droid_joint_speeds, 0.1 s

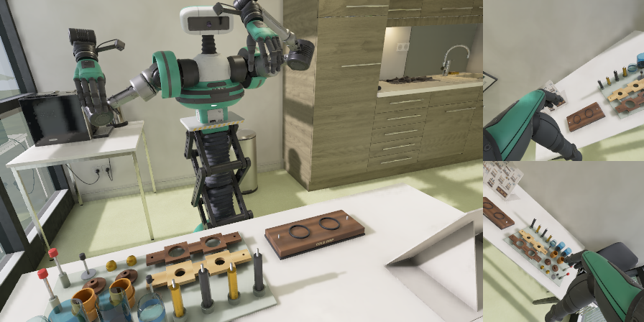R joints -9 62 60 124 79 -106 9, 324 -453 1177, 0 0 -100, 100 0 0, 96, tips 15 -12 123, 21 106 124, 4 106 125, -13 107 122, -28 104 102. L joints 101 17 -61 92 60 -108 63, 494 -3 1256, 0 0 -100, -100 0 0, 96, tips 15 12 123, 21 -106 124, 4 -106 125, -13 -107 122, -28 -104 102. Torso joints 307. Base. Camera 1247 -408 1309, -85 37 -38, 42 91 -5

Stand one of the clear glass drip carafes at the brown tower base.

[0.00, 0.01, -0.01, 0.00, 0.00, 0.00, 0.01, 0.00, 0.000, 0.000, 0.000, 0.000, 0.000, 0.000, 0.000, 0.000, 0.000, 0.000, 0.000, 0.000, 0.000, 0.000, 0.000, 0.00, 0.01, 0.00, 0.00, 0.00, 0.00, 0.00, 0.00, 0.000, 0.000, 0.000, 0.000, 0.000, 0.000, 0.000, 0.000, 0.000, 0.000, 0.000, 0.000, 0.000, 0.000, 0.000, 0.000, 0.092, -0.033, 0.12]
